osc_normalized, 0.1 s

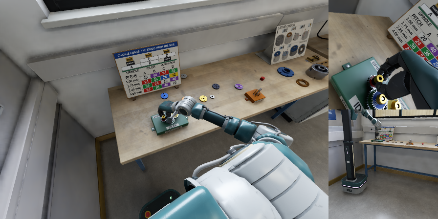R 488 -255 935, 8 6 -100, 94 33 9, 11, tips 15 33 124, 23 62 126, 7 56 126, -10 43 56, -22 42 51. Base. Head -30 54. Camera 119 -44 1597, 51 -29 -81, -50 -87 0

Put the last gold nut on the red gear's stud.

[0.000, 0.005, 0.003, 0.001, -0.004, -0.265, 1.00, 0.000, -0.007, 0.001, 0.002, -0.010, -0.004, 0.000, 0.000, 0.000, 0.000, 0.000, 0.000, 0.000, 0.000, 0.000, 0.000, 0.000, 0.000, 0.000, 0.000]
